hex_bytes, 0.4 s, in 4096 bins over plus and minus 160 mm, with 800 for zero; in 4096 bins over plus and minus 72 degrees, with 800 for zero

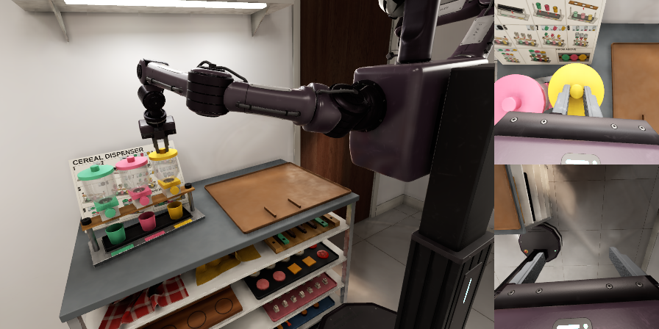R 693 144 1159, 0 100 0, 86 0 52, 110. L -329 248 859, -16 91 39, 93 0 38, 22. Base. Camera 1355, -3 36 93, 100 8 0

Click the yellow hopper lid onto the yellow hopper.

7F480C8028008008000007B18188A3800800800FFF800801801
